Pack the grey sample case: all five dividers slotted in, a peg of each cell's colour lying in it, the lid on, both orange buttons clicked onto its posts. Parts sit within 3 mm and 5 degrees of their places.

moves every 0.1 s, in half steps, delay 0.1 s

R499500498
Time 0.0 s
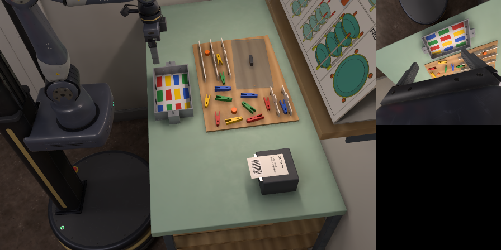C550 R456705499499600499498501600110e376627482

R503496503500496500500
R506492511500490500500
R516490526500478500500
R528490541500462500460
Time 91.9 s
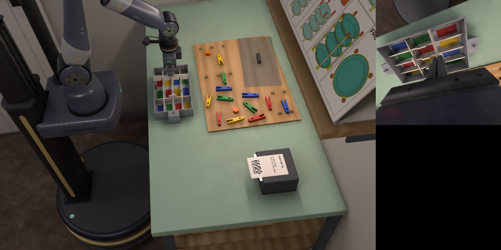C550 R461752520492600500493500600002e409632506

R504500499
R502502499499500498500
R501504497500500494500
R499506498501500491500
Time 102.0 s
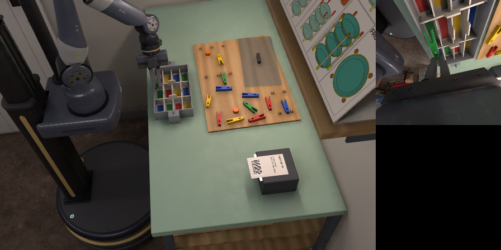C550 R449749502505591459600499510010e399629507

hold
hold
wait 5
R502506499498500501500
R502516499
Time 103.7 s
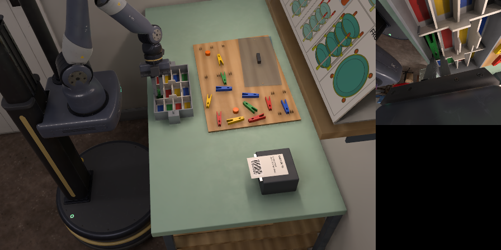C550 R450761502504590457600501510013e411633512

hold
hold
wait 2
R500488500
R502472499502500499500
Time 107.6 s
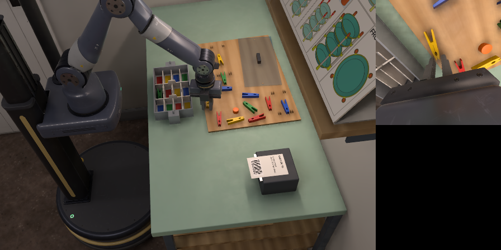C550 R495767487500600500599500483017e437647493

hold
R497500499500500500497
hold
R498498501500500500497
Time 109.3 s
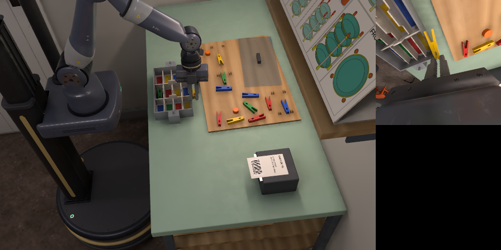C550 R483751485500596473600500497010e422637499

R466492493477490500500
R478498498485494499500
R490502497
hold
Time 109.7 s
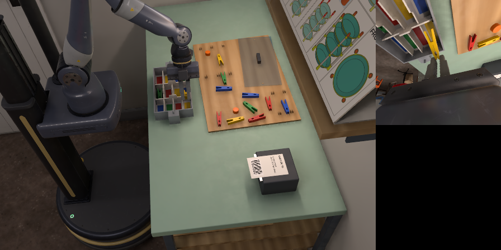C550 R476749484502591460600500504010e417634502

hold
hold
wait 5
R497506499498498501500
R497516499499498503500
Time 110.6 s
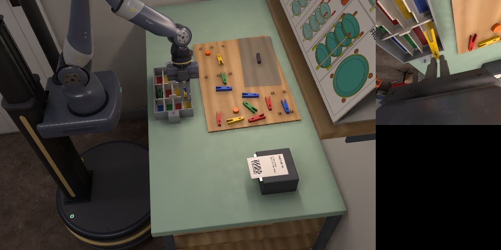C550 R476750484502591460600500504010e417635502

R497530499499500503500
R497540499
R497538499
R499532498500498500500
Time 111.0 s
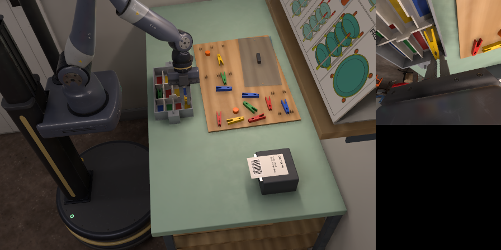C550 R476756484501591459600501504010e422637503

R499524498
R500516500500500500503
R498506501
hold
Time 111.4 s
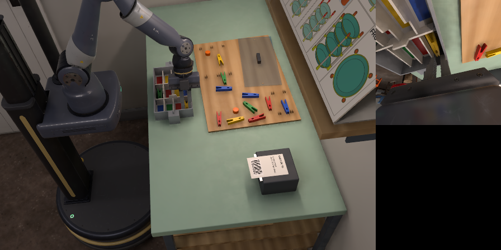C550 R476761483500591458600502505013e426639503

hold
R499500498
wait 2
R500484500
R499468498
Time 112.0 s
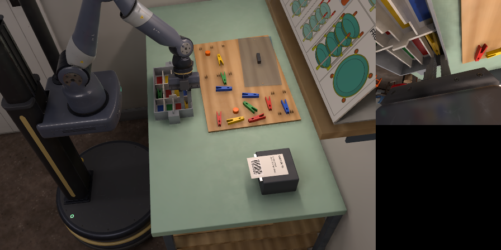C550 R476761483500591458600502505013e426639503

R504442494502500499500
R513424489506502500505
R535428474515502501500
R558444460526502501500
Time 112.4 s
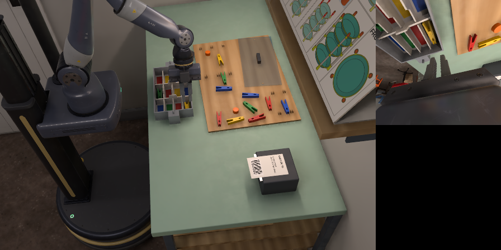C550 R478750482501592460600501504013e419635502

R573470450532504499500
R580492445532506499500
R580516445532504499500
R573536450532504499500
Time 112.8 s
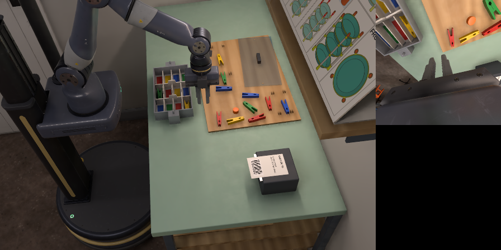C550 R495743471499599484600501501018e423638493

R555558463523504498500
R534572477514502497500
R516560490
R505540496502500499500
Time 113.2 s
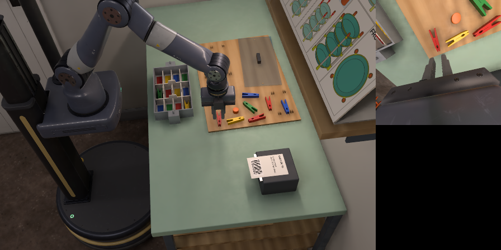C550 R505757464500600500600500499018e437648484

R500516500
hold
hold
hold
R496506501
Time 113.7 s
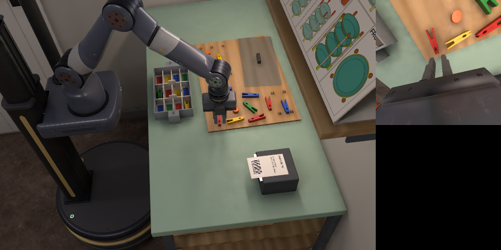C550 R506760464500600500600500499018e440651482

R496516501
R498526501
R500530500
R498526501
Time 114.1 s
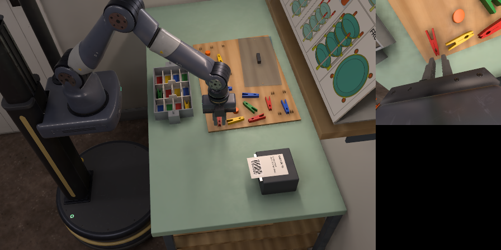C550 R505763464500600500600500499018e441653482

R498516501
R498506501
hold
R498498501499500498497
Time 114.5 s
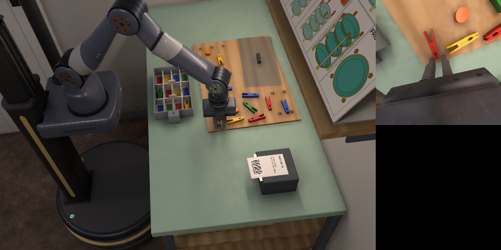C550 R506768464500600500600500499018e443654482

hold
R498498501500500500497
hold
R499500498500500500497
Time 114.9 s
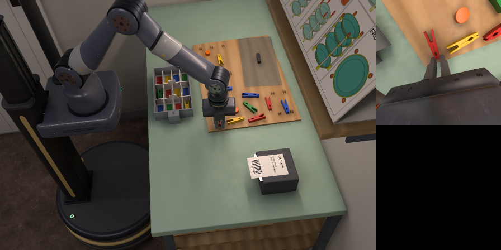C550 R506768464500600500600500499012e443654482

hold
hold
hold
R498484501
R494466502
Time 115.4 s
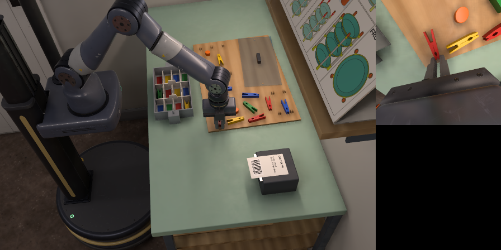C550 R506768464500600500600500499010e443654482

R476446511494500500500
R454436521487498500500
R432444536478496499500
R415462542472496500500
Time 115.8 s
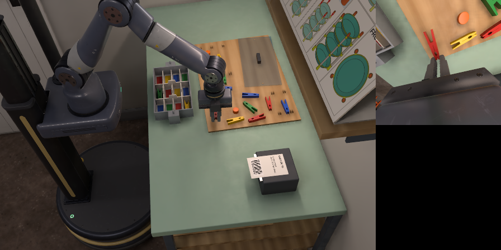C550 R501757466500600495600500500010e436647485

R408474546468494501500
R405480548468494501500
R408484546470496500500
R417488541474496499500
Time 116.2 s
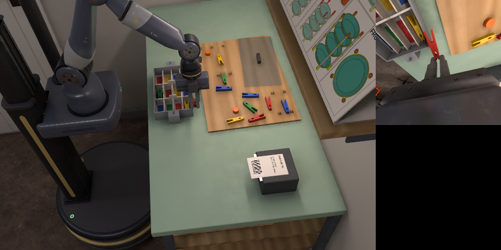C550 R482751476501596473600500504010e420636497

R440496528480496499500
R463500516487498500500
R483502506
hold
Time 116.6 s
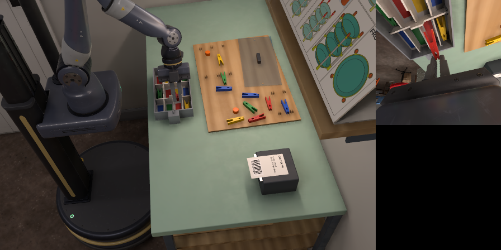C550 R468749483504591458600499507010e411632502

R500500500
hold
hold
hold
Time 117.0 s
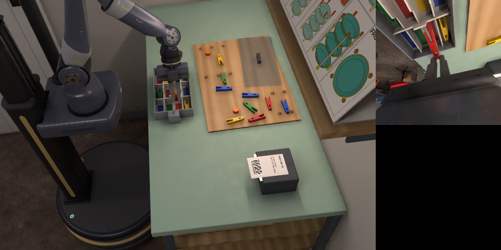C550 R468750483503591458600500507010e411632503

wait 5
R499508498
R499518498
R500530500498500501500
R499538498
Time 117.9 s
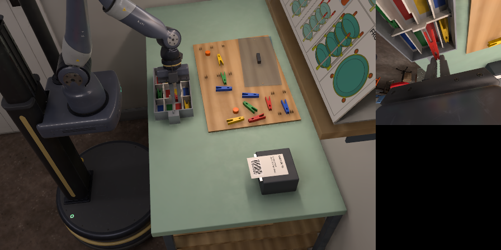C550 R468752483503591458600500507010e413633503

R499538498
R499532498
R500524500
R498514501500500500503
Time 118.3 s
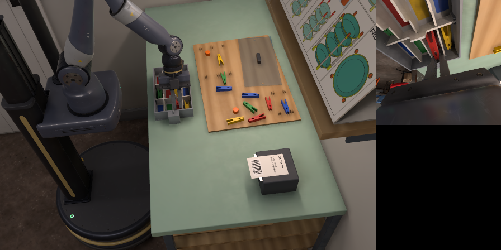C550 R468760483502590457600501507010e420636503

R498506501
hold
R499500498
hold
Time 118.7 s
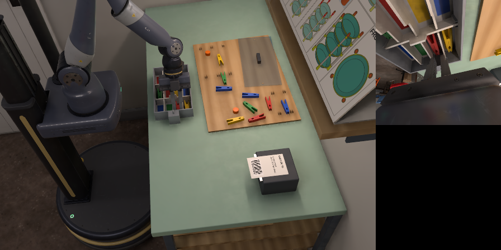C550 R468762483503590457600500507013e422637504

hold
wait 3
R504486499
R513474500503500501500
R535468498506500500500
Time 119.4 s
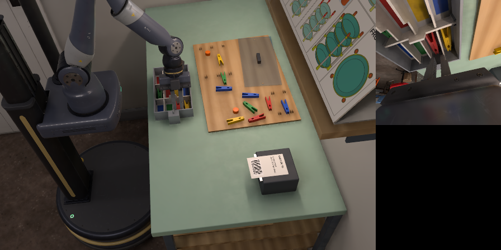C550 R469760483502590457600501507013e421636504

R563466496510500498504
R585472494513500500500
R594484495515500499500
R600494495515500499500
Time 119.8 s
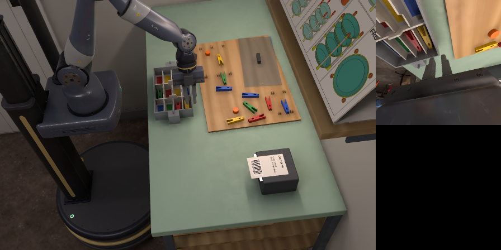C550 R484754482502593465600500507017e422637501

R599498496515500499500
R602500494516500498500
R600500495516500496500
R600500495514500497500
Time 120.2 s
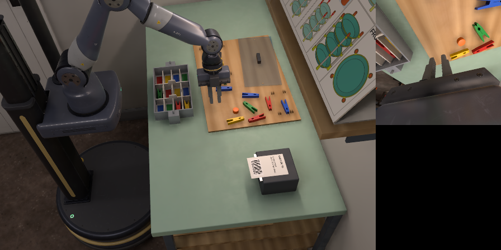C550 R506753481503597476600499506017e434645498

R599500496514500497500
R600500495516500498500
R599500496515498499500
R600502495514500497500
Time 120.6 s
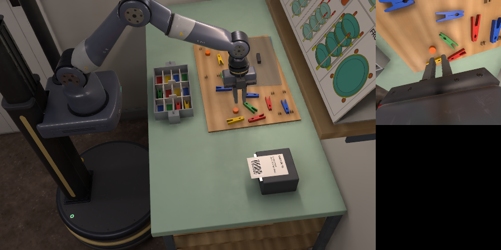C550 R528754481503599487600498506017e448657495

R597504496514500497500
R588512495514500497500
R575520496512500498500
R550522497508500497500
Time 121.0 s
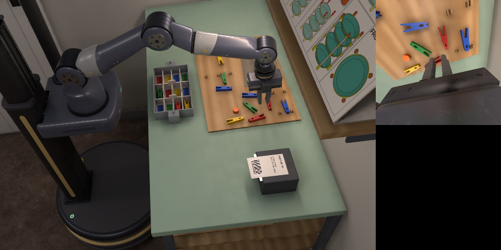C550 R548756480504600497600496505017e462678491

R525524499503500497500
R511514500
hold
hold
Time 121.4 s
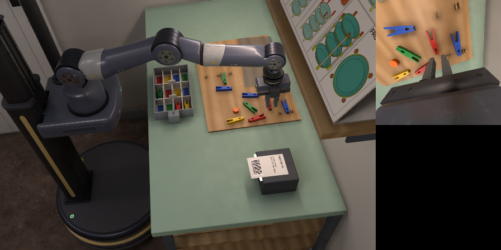C550 R554761480505600499600495505017e467692489

hold
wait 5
R496506500501500502500
R496514500
R497522499501500502500
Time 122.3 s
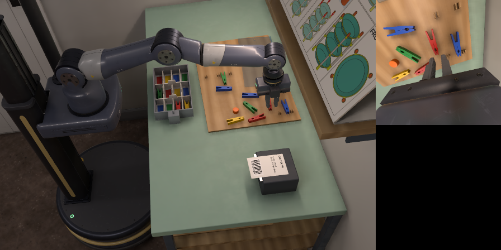C550 R554761480505600499600495505017e467693489

R497526499
R497526499
R497518499
R498506501
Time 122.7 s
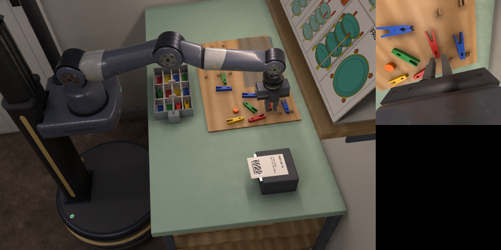C550 R554767479503600500600497505017e468696489

hold
hold
R497498499500500500497
hold
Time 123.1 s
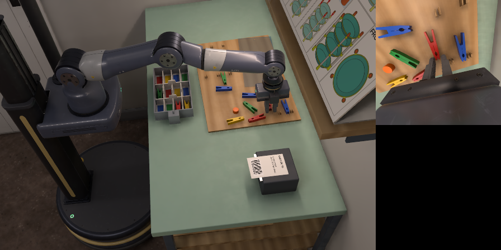C550 R554768480504600500600496505017e468696489

R497498499500500500497
hold
R498498501500500500497
hold
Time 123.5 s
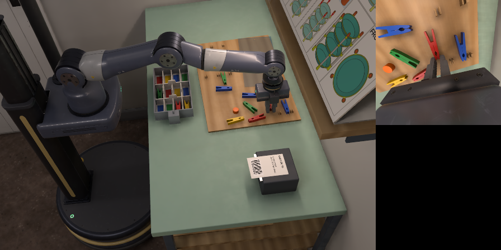C550 R553768479503600500600497505012e468696489

hold
hold
R499484498
R496466500
R476450509498500501500
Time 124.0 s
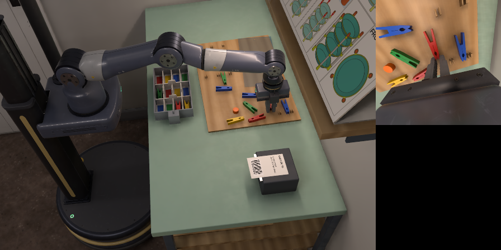C550 R554767479503600500600497505010e468696489

R452440520496500500500
R429450528491498499500
R412468532490498502500
R403482538490498502500
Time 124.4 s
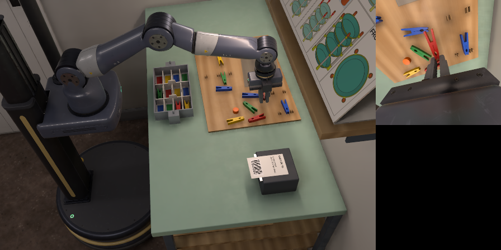C550 R545756483504600496600496506010e461675492

R397488540488500502500
R396492541488500502500
R399494539490498502500
R397492540490498502500
